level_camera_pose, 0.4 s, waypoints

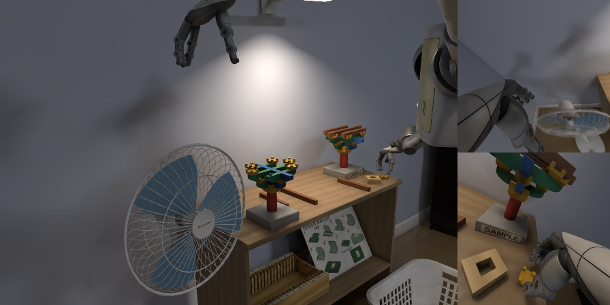R 761 581 1711, -11 99 3, -27 -5 96, 42, tips 14 22 134, 26 80 135, 7 80 136, -11 43 71. L -42 -1 827, 0 100 0, 94 0 -35, 104, tips 9 10 133, 25 -112 135, 6 -113 135, -11 -113 131. Base. Camera 629, -1 26 97, 100 5 0
R690645678489599503473495596042t500500500i500500500m500500500r500500500 L489500457500600500594500465104t500500500i500500500m500500500r500500500 B500500500

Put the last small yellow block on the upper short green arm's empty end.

R690653677489599502473495596044t500499500i500501500
